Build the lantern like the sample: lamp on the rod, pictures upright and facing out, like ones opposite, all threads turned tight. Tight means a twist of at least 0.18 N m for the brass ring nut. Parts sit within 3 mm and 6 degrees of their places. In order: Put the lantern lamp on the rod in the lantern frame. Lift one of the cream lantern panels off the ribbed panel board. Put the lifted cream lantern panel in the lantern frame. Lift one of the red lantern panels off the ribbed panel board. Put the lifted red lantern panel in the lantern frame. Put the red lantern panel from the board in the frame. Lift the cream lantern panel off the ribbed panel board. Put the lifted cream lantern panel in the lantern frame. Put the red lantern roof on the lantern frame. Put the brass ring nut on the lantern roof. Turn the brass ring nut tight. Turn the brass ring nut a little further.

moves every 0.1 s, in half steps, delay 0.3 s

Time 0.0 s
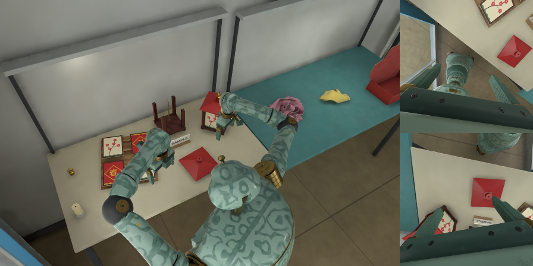C550 R542801502501600500439500421110e608763481 L470774423500600500561500579110e445719355

hold
B501500498
B503500492
R500500500 L500500500 B505500484
B507499475
B510499467
B513499460
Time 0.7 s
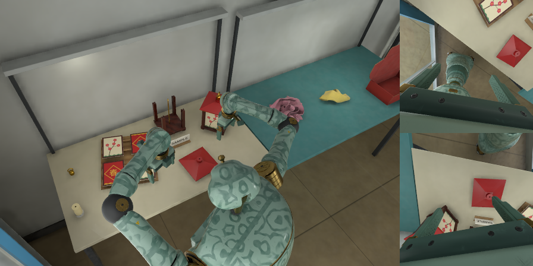C550 R544801502501600500438500422110e609763480 L471774425500600500563500578110e445719356

B515498452
B517498445
B519498439
B521498433
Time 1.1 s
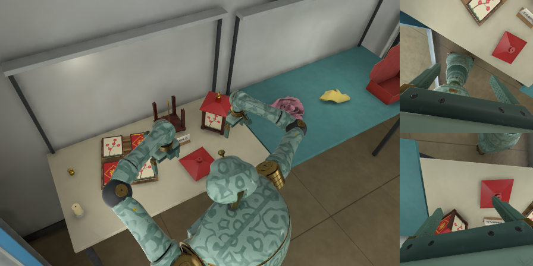C550 R558801505501600500429500430110e621763475 L476775437500600500572500570110e442720374

B522497429
B523497424
B524497420
B526496417
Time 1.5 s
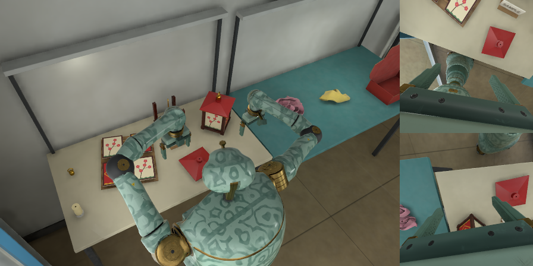C550 R578802507501600499418500443110e633763468 L485775453500600500582500557110e441720392

B526496417
B527497414
B526497415
B526496416
